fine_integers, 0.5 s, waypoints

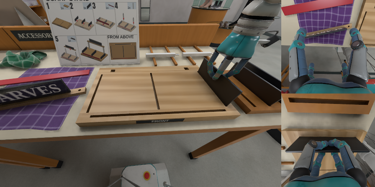R 398 -292 73, -3 1 -100, -70 72 3, 5, tips 0 -9 121, 9 0 123, 0 9 123, -9 0 123. L 398 339 252, 0 0 -100, 71 -71 0, 126, tips 0 73 123, 73 0 123, 0 -73 123, -73 0 123. Base. Head -5 47. Camera 156 -7 267, 68 -6 -73, -9 -100 0
39811,-29198,7330,11763,-28915,-351,451,0,-864,12108,942,0,12275,0,928,12288,-879,0,12263,39754,33907,25166,-29016,-12016,3,12610,0,7273,12312,7279,0,12309,0,-7278,12309,-7280,0,12308,0,0,0,-888,8207

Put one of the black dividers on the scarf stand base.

39763,-29383,7198,11797,-28908,-349,0,0,1821,9822,-2959,100,8181,0,-2973,8182,3021,0,8159,39762,33901,25156,-29015,-12016,5,12610,0,7273,12311,7279,0,12309,0,-7278,12309,-7280,0,12308,1,2,-5,-890,8205
